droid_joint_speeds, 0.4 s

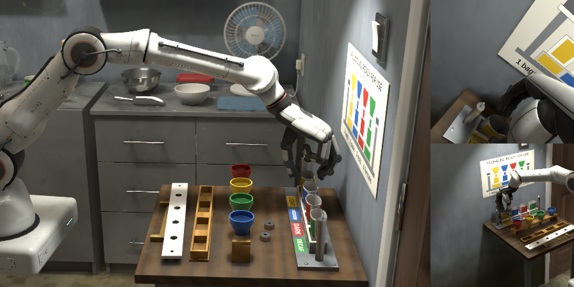R joints -13 35 70 -20 44 2, 819 183 102, 1 0 -100, 100 8 1, 53, tips 21 30 177, 34 104 178, 9 104 178, -14 57 94, -30 56 84. Torso joints 375. Base. Camera 754 -1206 694, -12 93 -35, 99 13 1

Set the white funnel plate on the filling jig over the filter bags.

[0.04, -0.53, 0.62, 0.05, -0.12, -0.03, 0.62, 0.000, 0.000, 0.000, 0.000, 0.000, 0.000, 0.000, 0.000, 0.000, 0.000, 0.000, 0.000, 0.000, 0.000, 0.000, 0.000, 0.000, 0.000, 0.000]
